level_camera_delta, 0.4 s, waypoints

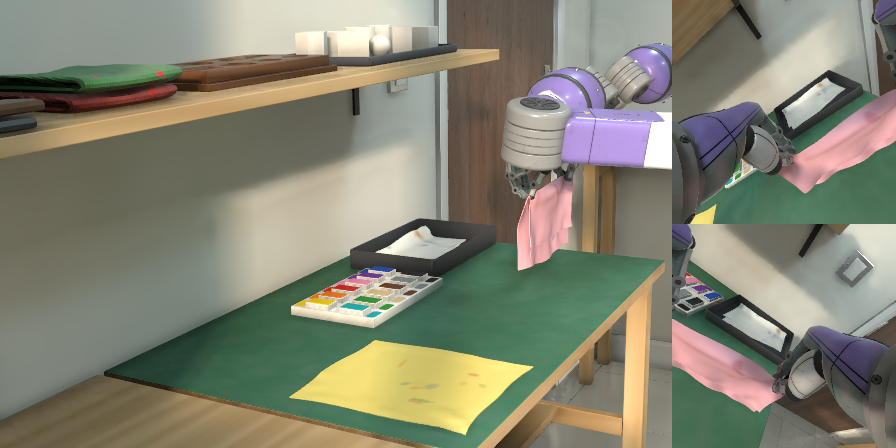R 434 370 1943, -7 100 5, -85 -9 52, 0, tips 17 32 124, 23 44 124, 6 43 123, -10 43 56. L 334 370 1776, -7 100 4, 85 9 -52, 0, tips 16 -38 123, 24 -47 125, 6 -47 124, -10 -43 56. Base. Camera 544, -1 23 97, 100 3 0

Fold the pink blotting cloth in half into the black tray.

R496499502501500501500t505542477i493483490m497484488r500500500 L496499502501500501500t506460477i491520489m496520487r500501501
